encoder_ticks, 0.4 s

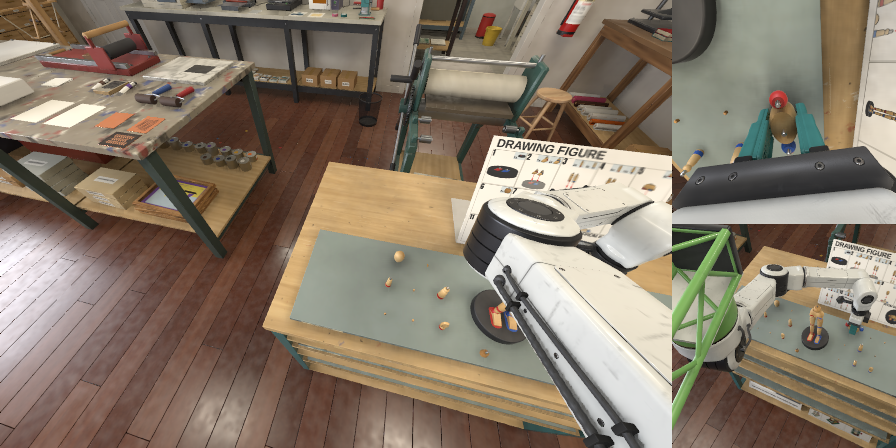R joints -1 70 94 72 -72 -80 30, 743 -350 884, 0 0 -100, 97 -23 0, 32. Torso joints 507. Base. Camera 518 194 1421, 62 -1 -79, -1 -100 0
2041,2845,3123,2863,1228,1140,2390,32,507,0,0,2048

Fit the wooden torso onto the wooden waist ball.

2039,2851,3119,2871,1225,1132,2387,1,507,0,0,2048
